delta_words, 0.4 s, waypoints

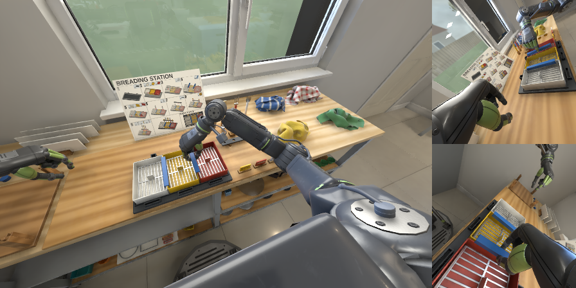R -92 476 347, -1 100 0, -94 0 -35, 5, tips 15 33 124, 16 60 125, 7 45 63, -10 42 56, -22 42 51. L -474 393 235, 15 97 21, -55 26 -80, 9, tips 15 -30 125, 16 -64 125, 6 -43 74, -10 -40 66, -21 -39 60. Base. Camera 1372, 0 75 66, 100 0 0

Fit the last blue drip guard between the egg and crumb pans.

R right 1 down 4 near 1 close 5t502517494i503485494m500500500r500500500l500500500 L right 0 open 1t500500499i500500500m501500499r500500499l500500500 B500500500
